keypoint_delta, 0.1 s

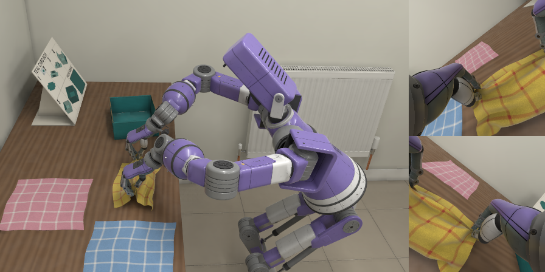R -210 990 1382, -6 100 -1, -99 -6 -9, 0, tips 15 39 123, 21 52 126, 4 50 124, -12 48 122. L -193 991 1187, -6 100 -1, 99 6 10, 0, tips 16 -44 122, 23 -56 125, 4 -54 123, -12 -51 122. Base. Camera 1051, 3 54 84, 100 -6 0

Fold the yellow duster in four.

R499477500488499499488498499t503529486i498479491m501493496r500500500 L499476500490500499490499499t503477488i497519491m501506497r500501500 B500500500
